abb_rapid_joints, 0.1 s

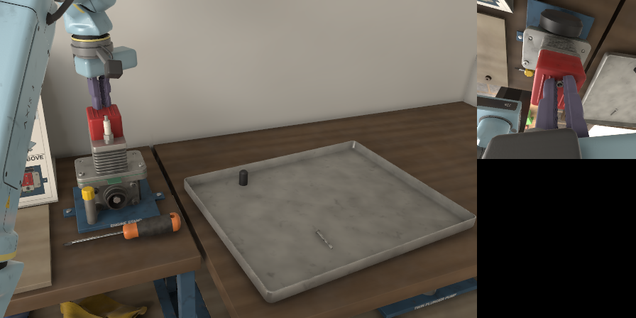R joints 33 34 21 80 -36 80 -60, 592 -189 207, 0 0 -100, 46 -89 0, 7. Torso joints 480. Base. Camera -201 -146 507, 81 -33 -48, -36 -93 3
MoveAbsJ [32.6,34.3,21.5,80.3,-36.0,80.4,-59.6], vmax, fine, tool0;
g_MoveTo 7.5;
Set_torso [479.8];
Set_base [0.0,0.0,0.0];

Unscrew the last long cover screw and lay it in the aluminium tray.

MoveAbsJ [36.2,35.3,27.4,80.6,-39.5,80.5,-83.5], vmax, fine, tool0;
g_MoveTo 0.0;
